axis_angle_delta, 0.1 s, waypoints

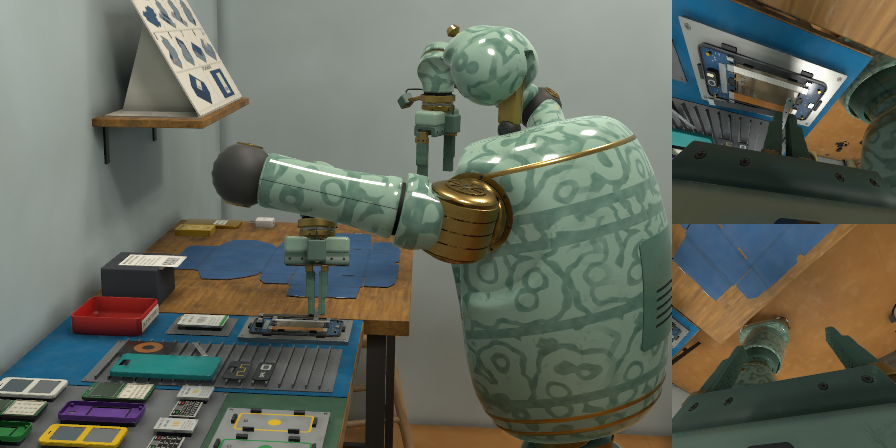R 394 -267 232, 0 0 -100, 0 -100 0, 110. L 416 145 49, -17 29 -94, -86 -51 0, 7. Base. Camera -394 1418 548, 51 -83 -23, -85 -52 1

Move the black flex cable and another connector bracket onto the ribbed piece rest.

right position: 0.0 0.0 0.0; rotation: -0.44 -0.86 0.25 0.1
left position: 1.9 3.9 0.0; rotation: 0.00 0.01 1.00 6.1; gripper: 0.0
base: 0.0 0.0 0.0
